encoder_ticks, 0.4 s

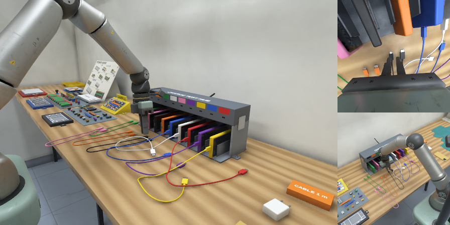R joints -19 35 -8 100 -7 51 30, 547 83 33, -4 -18 -98, -21 -96 19, 13. Torso joints 486. Base. Camera 89 -596 344, 63 73 -28, 76 -65 1
1830,2446,1961,3182,1968,2623,2387,13,486,0,0,2048

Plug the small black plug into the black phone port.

1829,2469,1961,3180,1968,2605,2392,13,486,0,0,2048
